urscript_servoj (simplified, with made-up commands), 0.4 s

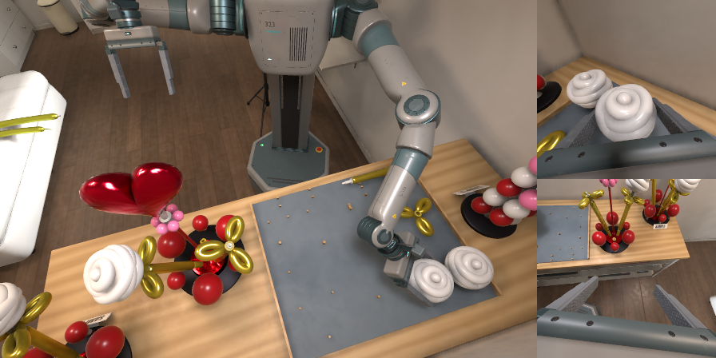R joints 125 78 -88 132 -81 91 -135, 475 -378 396, 49 9 -87, 18 -98 0, 128. L joints 86 25 -121 51 53 -76 113, 839 502 75, 28 76 -59, 94 -35 0, 112. Torso joints 681. Base. Camera 1026 101 882, -51 -13 -85, -15 99 -6
right: servoj([2.1841, 1.3698, -1.5314, 2.3088, -1.4112, 1.5841, -2.3496])
right: rq_move(0)
left: servoj([1.5072, 0.4352, -2.1144, 0.8925, 0.9168, -1.3238, 1.9809])
left: rq_move(32)
set_torso([0.681])
set_base([0.000, 0.000, 0.0000])

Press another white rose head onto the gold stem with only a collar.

right: servoj([2.1703, 1.3712, -1.5180, 2.3098, -1.4131, 1.5856, -2.3497])
left: servoj([1.6799, 0.5210, -2.0887, 1.1302, 0.9434, -1.3862, 1.9377])
left: rq_move(35)
set_base([0.000, 0.000, 0.0001])
